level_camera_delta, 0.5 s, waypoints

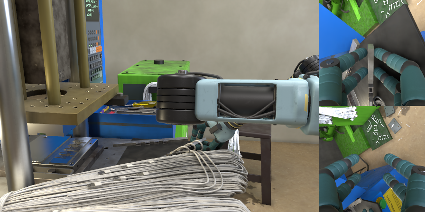R 372 305 1023, -49 74 46, 54 67 -51, 38, tips 19 -27 132, 19 27 131, -19 27 131, -19 -27 131. L 126 357 864, -53 68 51, 47 74 -48, 8, tips 19 10 130, 19 -15 131, -19 -14 131, -19 10 131. Camera 376, 0 27 96, 100 0 0

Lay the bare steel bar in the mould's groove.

R500500500500500500501t500500500i500500500m500500500r500500500 L503491496499500497522t499517502i500493500m500492500r500517500
